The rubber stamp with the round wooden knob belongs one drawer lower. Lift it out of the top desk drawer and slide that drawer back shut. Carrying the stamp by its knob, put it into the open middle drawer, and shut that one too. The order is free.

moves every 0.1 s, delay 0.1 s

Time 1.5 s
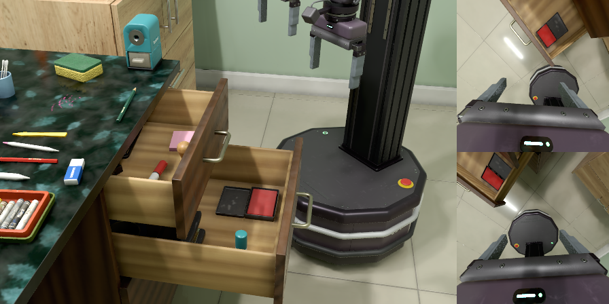C534 R527618568500600500445500584110e490539630 L551622503500600500445500584110e623567559

R501499501 L501499501
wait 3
R500500501 L492498498499502500460e497502489
L482495495498505501460e491503483
L472492493498508501466e483504480
L463489491497511502500
L458487489497513502500
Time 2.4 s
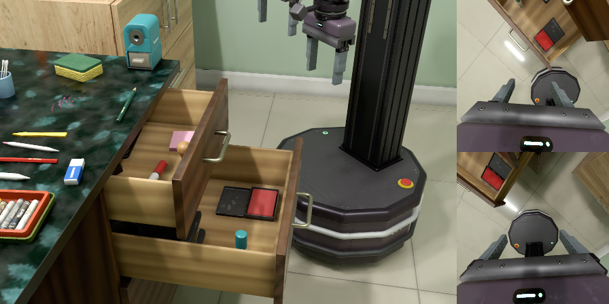C534 R527618568500600500445500584110e490539630 L544620501499600498451501587070e619568553

L456485489497513502500
L455483489496513502500
L456482489496513502500
L457480488496513502500
L457479489496513501500
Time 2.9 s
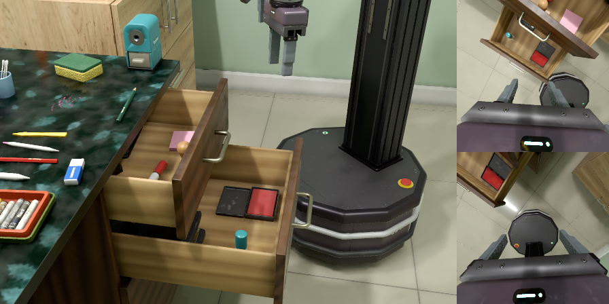C534 R527618568500600500445500584110e490539630 L517611494494600492477507597062e598567539

L458478489496511500500
L459477490497511499500
L460475490497510498500
L460474490496510497500
L461473489496510498500
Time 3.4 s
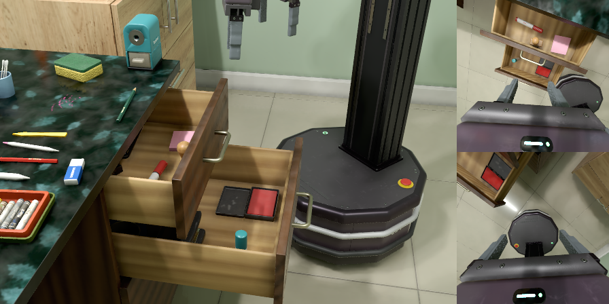C534 R527618568500600500445500584110e490539630 L495600489494599487497513599062e582560530

L463472490496510498500
L466473491496510498500
L469476492497509499500
L477482494498506499500
L486487497498504500500
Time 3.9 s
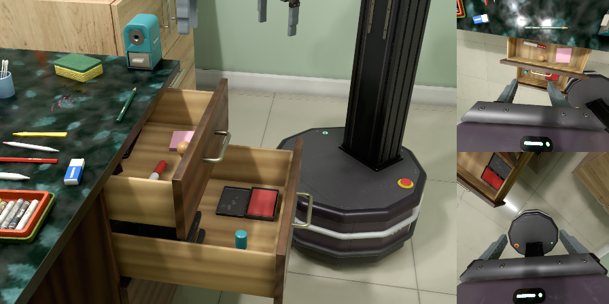C534 R527618568500600500445500584110e490539630 L475586483496598481516519597062e563545522

L494493499
hold
L501498500500500500500
hold
hold
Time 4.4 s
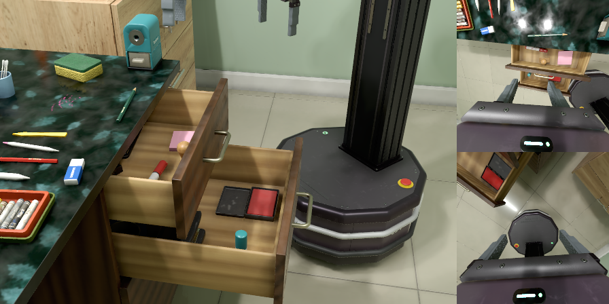C534 R527618568500600500445500584110e490539630 L471583482496598480520521596062e559541521

hold
hold
L502499501
L503499501
hold
hold
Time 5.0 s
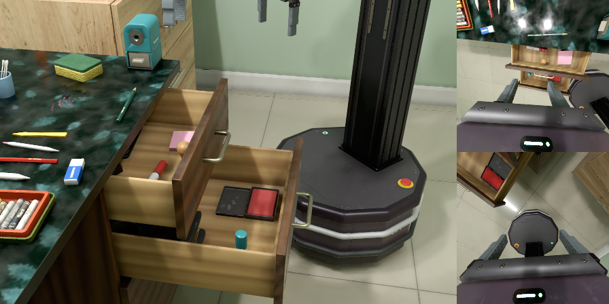C534 R527618568500600500445500584110e490539630 L471583482496598480520521596062e559541521

L501499501
hold
R501501500 L501500501
R501504500e500505499 L501504501e497503501
R501509501e500510500 L501509501e497509501
R500514501e499515500 L501514501e498513500
R500519500e500518500 L501518501e498516499
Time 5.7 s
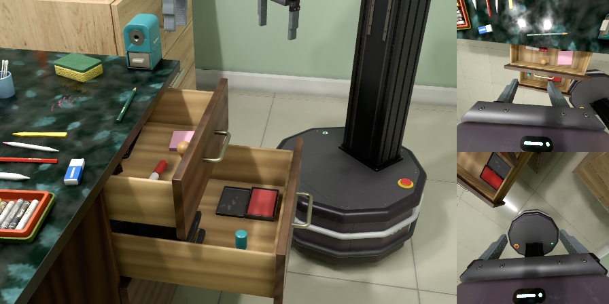C534 R527621568500600500445500584110e490541630 L471586482496598480520521596062e559544522

R501523500e501521500 L501522500e498518500
R501525501e501522500 L501525500e498519500
R501523501e500522500 L501523501e498519500
R501520500e500521500 L502520501e498519500
R501519500e500520500 L502519501e498518500
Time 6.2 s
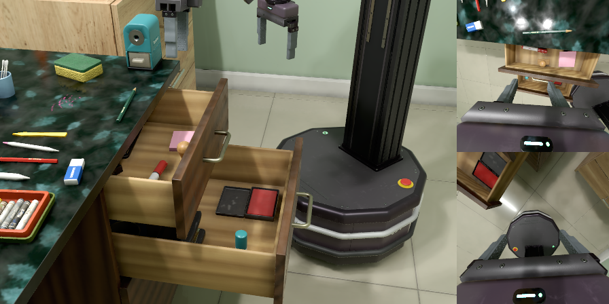C534 R527635568500600500445500584110e490553630 L471599482496598480520521596062e559555522

R501520500e500520500 L501520501e498517499
R500519501e500519500 L501518501e498517499
R500519500e500519500 L501518500e498517500
R501518500e500519499 L501518501e498517500
R501519501e500520500 L501519501e498518500
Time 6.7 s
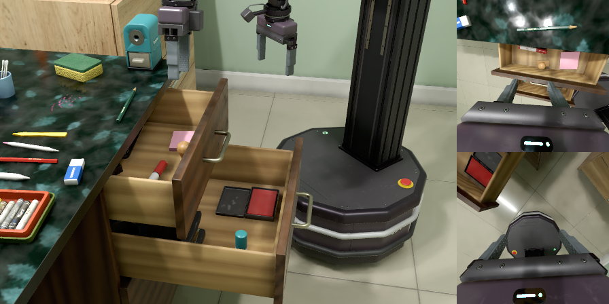C534 R527646568500600500445500584110e490564630 L471611482496598480520521596062e559567522

R501520501e500520500 L501520500e498518499
R500520500e500520500 L501520501e498518499
R500519500e500520499 L501519500e498518500
R501519500e500520499 L502518500e498518500
R501519500e500520500 L501519501e498518500
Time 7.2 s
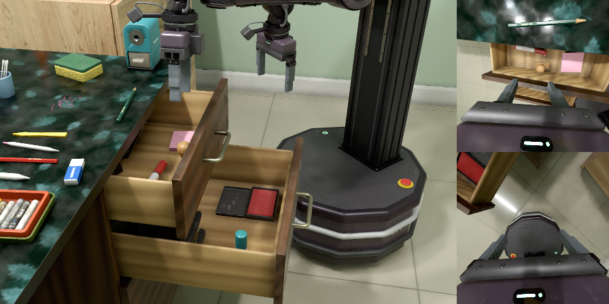C534 R527658568500600500445500584110e490578630 L471623482496598480520521596062e559580522

R501519501e500520500 L501519501e498518499
R501519501e499520500 L501519501e498518499
R500520501e499520500 L501519500e498518500
R500519500e499519500 L501518500e498518500
R500514500e499518499 L501514501e498517499
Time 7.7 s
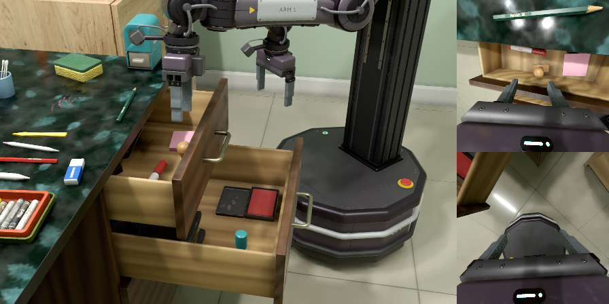C534 R527669568500600500445500584110e490589630 L471634482496598480520521596062e559592522

R501508500e499513499 L501508501e498512499
R501504501
hold
hold
hold
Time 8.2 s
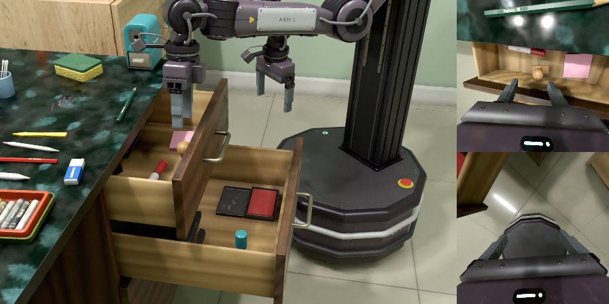C534 R527672568500600500445500584110e490593630 L471636482496598480520521596062e559595521

hold
L501507500
L501516500
L501525500
L501531500
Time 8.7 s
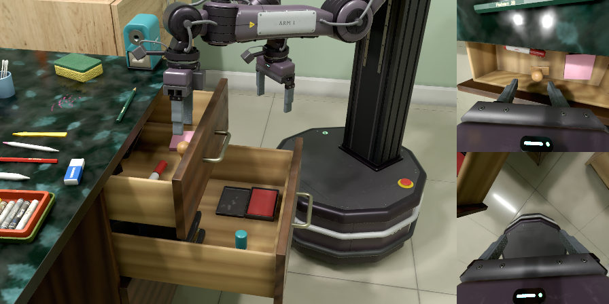C534 R527672568500600500445500584110e490593630 L471643482496598480520521596062e559596522

L501531501
L501526501
L501519501
L502513501
L501506500
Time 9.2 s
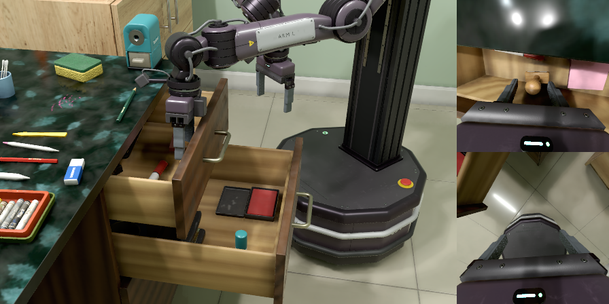C534 R527672568500600500445500584110e490593630 L471656482496598480520521596062e559596523

L501501500
hold
L501499501500500500460
L501499501500500500460
L501499501500500500460
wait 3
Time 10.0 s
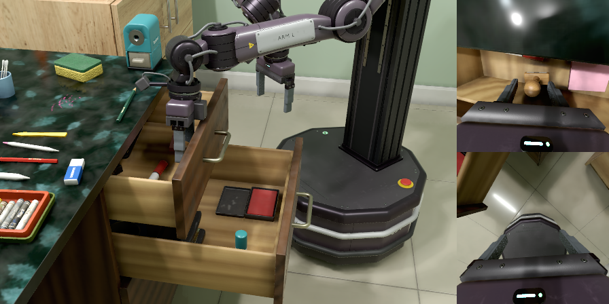C534 R527672568500600500445500584110e490593630 L471657482496598480520520596058e559596523

L501499500500500500460
L501499500500500500460
L501499501500500500470
hold
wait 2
L500489501
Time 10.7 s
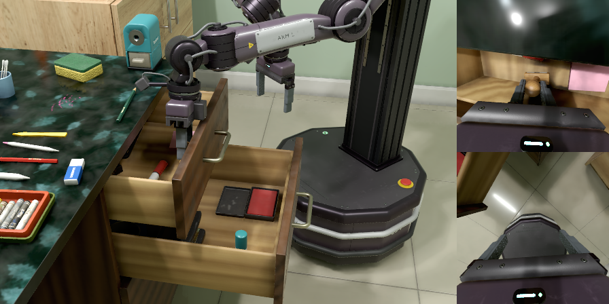C534 R527672568500600500445500584110e490593630 L471657482496598480520520596029e559596523

L498478501
L497466501500500501500
L496456501500501502500
L498450501501501505500
L500448501502502509500
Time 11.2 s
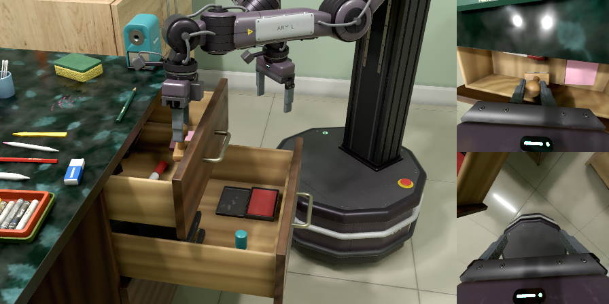C534 R527672568500600500445500584110e490593630 L469643482494598480520521596029e559595522

L505449499502502511500
L512453497502502510500
L527468493501502508500
L540484489501501506500
L548494487501501504500
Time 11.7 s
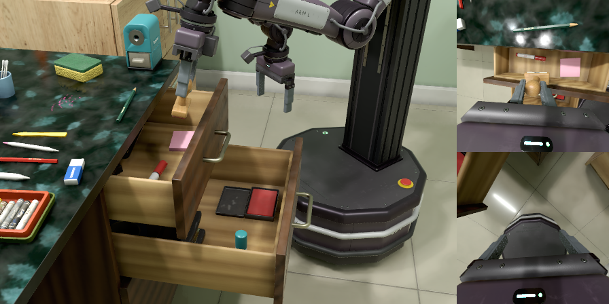C534 R527672568500600500445500584110e490593630 L477618480475596484520521596029e566604526

L550499486501501503500
L549502486501501503500
L548505487501501503500
L544516488500500501500
L537529490499499498500
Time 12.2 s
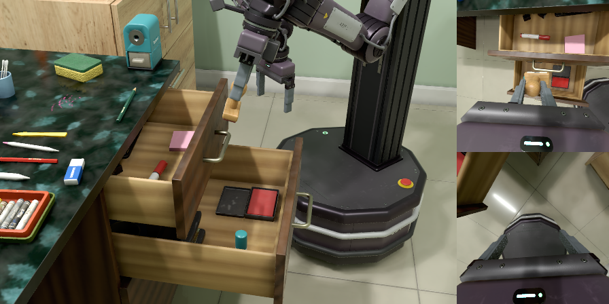C534 R527672568500600500445500584110e490593630 L501617472468594486520521596029e575612533

L523540494499499494500
L509548498498498490500
L501551500498498489500
L498551501498498490500
L497547502498498491500
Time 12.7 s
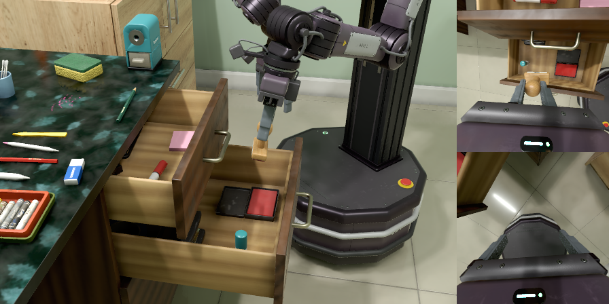C534 R527672568500600500445500584110e490593630 L512640469481597483520521596029e588617533

L498543502498498492500
L498532501499498494500
L499520501499499496500
L499509501
hold
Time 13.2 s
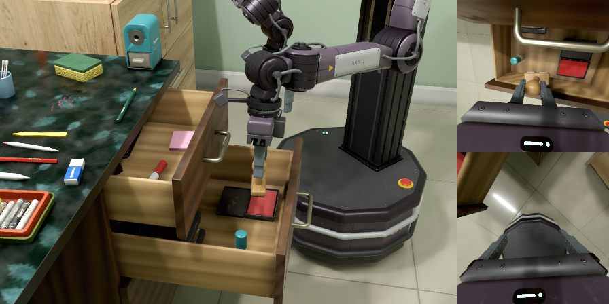C534 R527672568500600500445500584110e490593630 L511661469495598480520521596029e591616525

L500499501500500500500
hold
L501500501
L501507501
L500517501
L500528501
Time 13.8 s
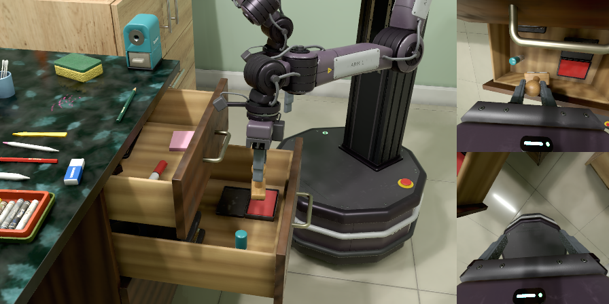C534 R527672568500600500445500584110e490593630 L510664469496598480520521596029e591616525

L500536501
L501542501e496500500
L500543501e493499500
L500538501e491497498
L500530501
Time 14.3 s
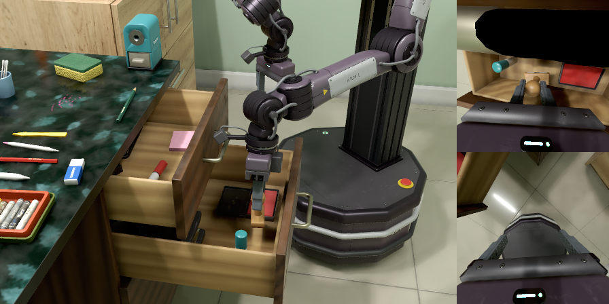C534 R527672568500600500445500584110e490593630 L510685470496598480520520596029e590616525

L500520501
L501513501
L500509501
L500507501
hold
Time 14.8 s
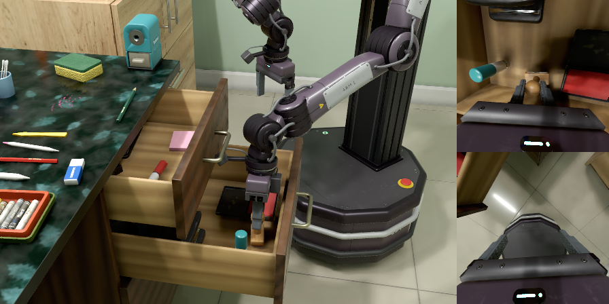C534 R527672568500600500445500584110e490593630 L510696469496598480520521596029e587614524

hold
L501501501500500500523
hold
hold
hold
hold
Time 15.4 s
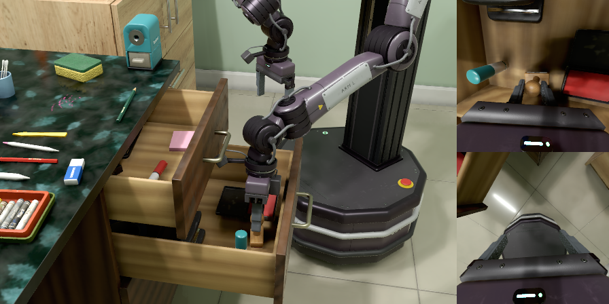C534 R527672568500600500445500584110e490593630 L510698470496598480520521596047e587614524

hold
hold
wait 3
L500498500
hold
hold
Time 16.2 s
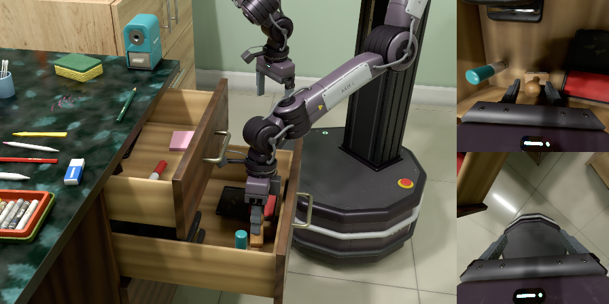C534 R527672568500600500445500584110e490593630 L510697469496598480520521596052e587614524

L500499501
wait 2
L500489501
L500478501
L501466502
L501459503500499501460
L499464506500495506460
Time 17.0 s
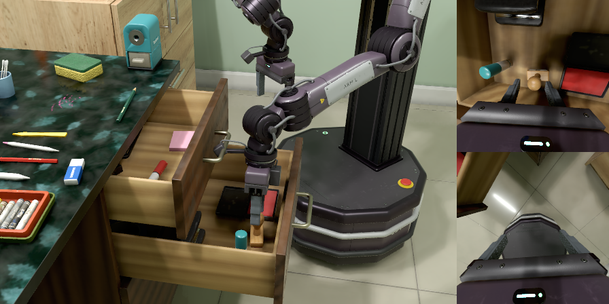C534 R527672568500600500445500584110e490593630 L510686470495598480520521596052e591616525

L498472509500490511460
L497477511501488513500
L497477512500488514500
L497477512500488514460
L498478512500488514470
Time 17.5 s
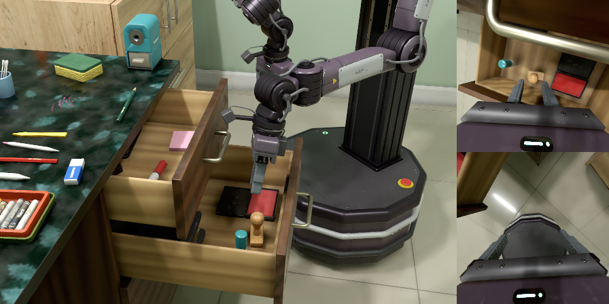C534 R527672568500600500445500584110e490593630 L509672475480595478499522598030e597620534

L497478512500488514500
L497477512501489513500
L497476512501489513500
L498477512500488514500
L497477512500488514500
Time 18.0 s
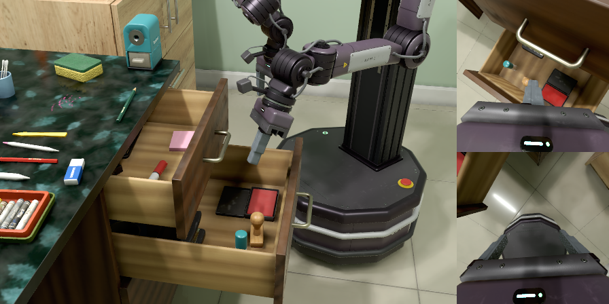C534 R527672568500600500445500584110e490593630 L507660481461588473472517594000e603622546

L498477511500488514500e508500518
L497477512500488514500e508499518
L496478511500489513500
L493482510500491512500
L489486509500493510500
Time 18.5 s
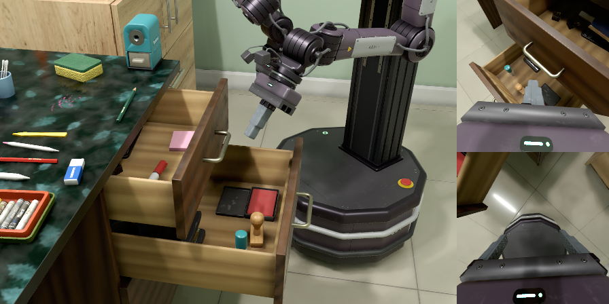C534 R527672568500600500445500584110e490593630 L505647487447576462448505585000e609622556

L480491509500498506500
L471495509499503503500
L471499507499505502500
L475500506499505501500
L480499505499505501500
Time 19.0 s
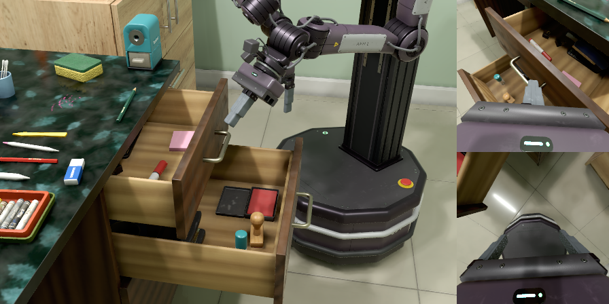C534 R527672568500600500445500584110e490593630 L492644492439569462447500585000e602621555

L482499504499506502500
L478499505499509503500
L469499506499511504500e483498496
L464499508498513504500e482498489
L462499509498515505500e482497483
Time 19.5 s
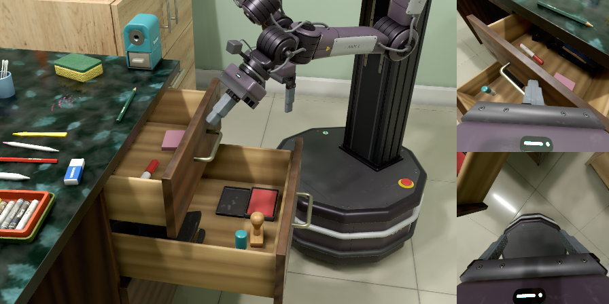C534 R527672568500600500445500584110e490593630 L481644494431566470460499591000e595621554

L462499510499515505500e480496480
L464499510499515505500
L466499509498514505500
L467499510498513504500
L473499509499511503500
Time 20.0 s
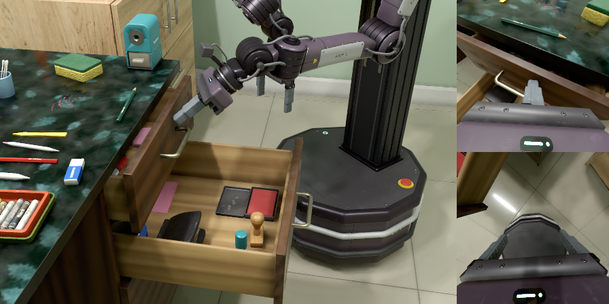C534 R527672568500600500445500584110e490593630 L465644497421560486482499598000e586618547

L479499508499508503500
L484499508
L486499507
L487499507
L488499507
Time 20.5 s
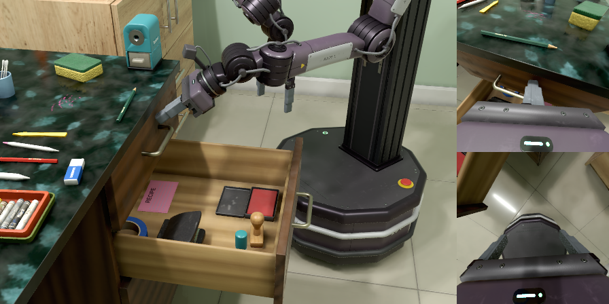C534 R527672568500600500445500584110e490593630 L456644498419558494493500600000e580616543

L491499507
L493499506
hold
hold
L502499504
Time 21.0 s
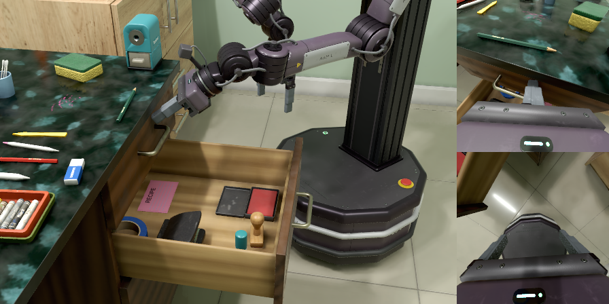C534 R527672568500600500445500584110e490593630 L454644499419558494493500600000e578615542

L512499502
L529500497
L542500492
L549504490
L552508489500501500500
